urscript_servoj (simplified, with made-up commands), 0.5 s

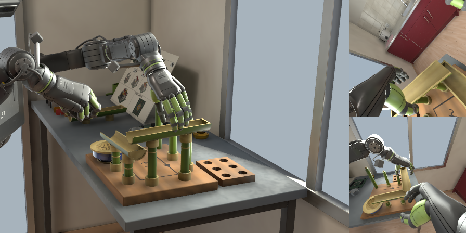R joints 37 74 2 122 103 -79 52, 384 -257 246, -4 64 -77, 100 6 0, 34, tips 15 22 125, 24 71 126, 6 71 126, -10 40 66, -21 39 59. L joints 104 -8 -84 47 88 -63 -8, 600 -154 198, 23 10 -97, -48 88 -2, 71, tips 15 -4 125, 21 -90 125, 4 -90 126, -13 -90 122, -28 -92 108. Torso joints 251. Base. Camera 699 -1471 582, -6 96 -27, 100 7 2
right: servoj([0.6511, 1.2925, 0.0421, 2.1216, 1.8044, -1.3810, 0.9043])
right: rq_move(165)
right: set_thumb([0.015, 0.022, 0.125])
right: set_index([0.024, 0.071, 0.126])
right: set_middle([0.006, 0.071, 0.126])
right: set_ring([-0.010, 0.040, 0.066])
right: set_little([-0.021, 0.039, 0.059])
left: servoj([1.8089, -0.1414, -1.4577, 0.8176, 1.5280, -1.0956, -0.1441])
left: rq_move(66)
left: set_thumb([0.015, -0.004, 0.125])
left: set_index([0.021, -0.090, 0.125])
left: set_middle([0.004, -0.090, 0.126])
left: set_ring([-0.013, -0.090, 0.122])
left: set_little([-0.028, -0.092, 0.108])
set_torso([0.251])
set_base([0.000, 0.000, 0.0000])

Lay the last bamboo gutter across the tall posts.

right: servoj([0.6577, 1.2961, 0.0349, 2.1208, 1.8067, -1.3784, 0.9048])
right: set_middle([0.006, 0.071, 0.125])
right: set_little([-0.022, 0.039, 0.059])
left: servoj([1.9023, 0.1314, -1.4632, 1.1636, 1.6255, -1.1709, -0.0268])
left: set_index([0.021, -0.091, 0.126])
left: set_little([-0.028, -0.091, 0.109])
set_base([0.000, 0.000, 0.0001])
